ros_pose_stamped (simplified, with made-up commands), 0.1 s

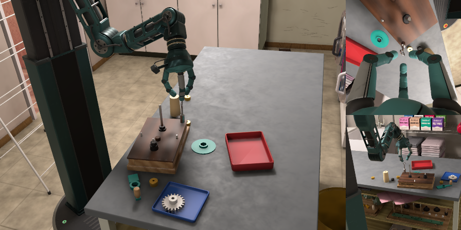R 456 114 165, 0 0 -100, -78 63 0, 30, tips 0 -23 152, 20 12 153, -20 12 153. Base. Camera 1213 -666 747, -61 59 -52, 73 68 -7
pose: {position: {x: 0.4562, y: 0.1141, z: 0.1646}, orientation: {x: -0.430, y: 0.903, z: 0.001, w: 0.001}}
gripper: {position: 0.0304}
thumb: {thumb_x: 0.0000, thumb_y: -0.0233, thumb_z: 0.1522}
index: {index_x: 0.0204, index_y: 0.0118, index_z: 0.1526}
middle: {middle_x: -0.0204, middle_y: 0.0118, middle_z: 0.1526}
base: {forward: 0.0000, left: 0.0000, turn_left: 0.000}

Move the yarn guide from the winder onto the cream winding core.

pose: {position: {x: 0.4563, y: 0.1142, z: 0.1485}, orientation: {x: -0.429, y: 0.903, z: 0.002, w: 0.000}}
gripper: {position: 0.0309}
thumb: {thumb_x: 0.0000, thumb_y: -0.0236, thumb_z: 0.1526}
index: {index_x: 0.0208, index_y: 0.0119, index_z: 0.1527}
middle: {middle_x: -0.0208, middle_y: 0.0118, middle_z: 0.1527}
base: {forward: 0.0002, left: 0.0000, turn_left: 0.000}
